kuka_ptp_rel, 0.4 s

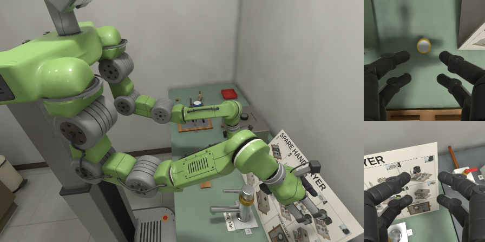R joints 20 -15 83 58 36 -99 113, 625 -372 318, 68 -15 -71, -21 -98 0, 36, tips 19 -26 147, 18 26 147, -18 26 146, -18 -26 147. L joints -15 3 61 37 33 -110 138, 589 68 95, 17 0 -99, -5 -100 -1, 38, tips 19 27 147, 18 -27 146, -18 -27 147, -18 27 147. Torso joints 773. Base. Camera 313 -630 807, 2 82 -58, 99 -8 -8

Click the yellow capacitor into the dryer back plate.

R: PTP_REL {A1 0.04, A2 -0.06, A3 0.03, A4 0.05, A5 0.05, A6 -0.02, A7 -0.01}
R: GRIP(35.8)
L: PTP_REL {A1 1.07, A2 14.43, A3 -10.07, A4 -11.65, A5 2.21, A6 -1.26, A7 -0.29}
